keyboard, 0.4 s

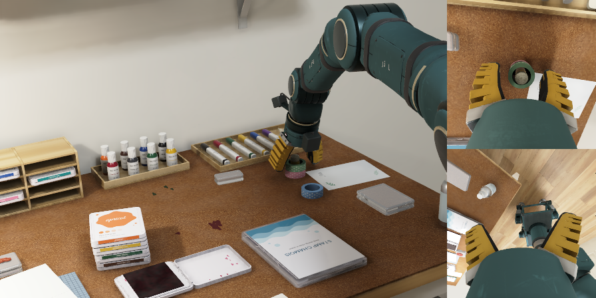R 485 363 1044, 0 100 0, 95 0 -31, 87. L 125 580 1359, -12 94 30, 93 0 37, 62. Camera 613, -2 37 93, 100 5 0

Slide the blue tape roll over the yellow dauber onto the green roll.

L> d2 r29 s5 x1
